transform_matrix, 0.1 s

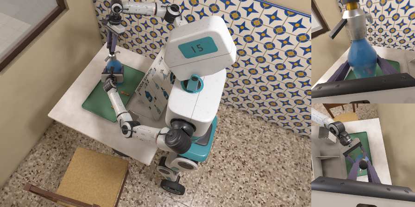R 596 -223 338, 12 29 -95, 92 -39 0, 28. L 597 -227 142, 32 -82 -47, -93 -36 0, 96. Base. Camera 46 629 1403, 14 -48 -87, -94 -34 4
right matrix: 0.374 0.920 0.119 0.596 0.874 -0.393 0.285 -0.223 0.309 -0.002 -0.951 0.338; gripper: 0.028
left matrix: 0.168 -0.932 0.320 0.597 -0.435 -0.362 -0.825 -0.227 0.885 0.000 -0.466 0.142; gripper: 0.096
base: 0.000 0.000 0.000

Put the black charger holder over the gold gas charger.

right matrix: 0.374 0.920 0.120 0.596 0.874 -0.393 0.285 -0.223 0.309 -0.002 -0.951 0.337; gripper: 0.056
left matrix: 0.169 -0.932 0.321 0.596 -0.434 -0.363 -0.825 -0.228 0.885 0.000 -0.466 0.142; gripper: 0.088
